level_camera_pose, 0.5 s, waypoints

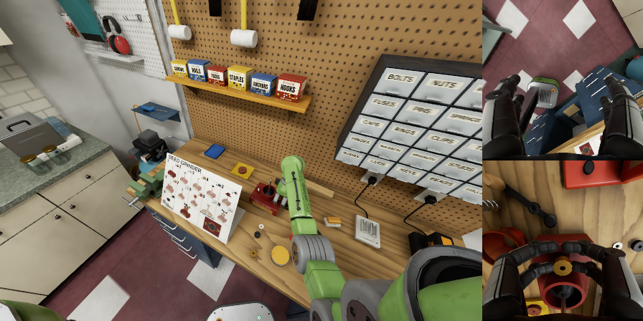R 204 720 449, -1 100 0, -54 0 -84, 3, tips 19 -13 128, 18 6 126, -18 20 130, -18 -20 130. L -678 544 -2, 0 100 0, -25 0 97, 126, tips 18 74 147, 18 -74 147, -18 -74 147, -18 74 147. Base. Head -6 44. Camera 800, 0 70 71, 100 0 0
R551680362499600500446500416003t500500500i500500500m500500500r500500500 L331636249500600500475500597126t500500500i500500500m500500500r500500500 B500500500 E500500

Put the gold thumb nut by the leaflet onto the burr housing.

R551682362499600500447500416005t500498500i500502501m500492496r500508496
